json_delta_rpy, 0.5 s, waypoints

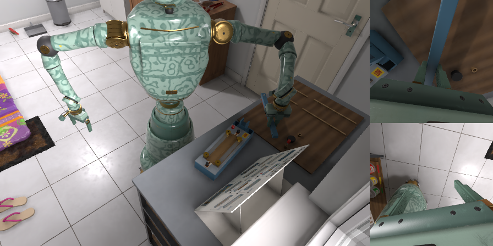R 103 -523 682, 0 0 -100, -56 -83 0, 110. L 363 485 878, 0 1 -100, 14 99 1, 24. Base. Camera 1154 -84 1798, -67 11 -73, 12 99 3

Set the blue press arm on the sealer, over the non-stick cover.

{"right": {"position": {"x": -0.7, "y": 0.6, "z": 0.6}, "rotation": {"roll": 0.0, "pitch": -0.1, "yaw": 0.0}}, "left": {"position": {"x": -1.3, "y": 0.6, "z": 0.6}, "rotation": {"roll": 0.0, "pitch": 0.3, "yaw": 0.0}, "grip": 0.00}, "base": {"forward": 21.5, "left": -18.0, "turn_left": 3.0}}
